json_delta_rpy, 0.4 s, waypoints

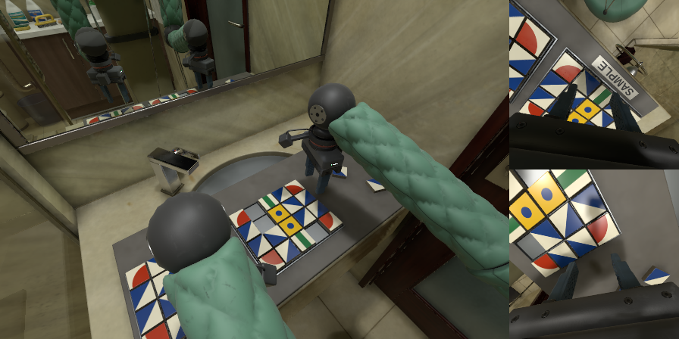R 578 -102 70, 0 0 -100, 95 -31 0, 54. L 469 228 77, 0 0 -100, -51 86 0, 54. Camera 316 236 510, 61 -37 -70, -54 -84 -3

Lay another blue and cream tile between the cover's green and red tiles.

{"right": {"position": {"x": 11.2, "y": -107.2, "z": -9.4}, "rotation": {"roll": 0.1, "pitch": -0.3, "yaw": -27.6}}, "left": {"position": {"x": 0.1, "y": -0.6, "z": 0.2}}}
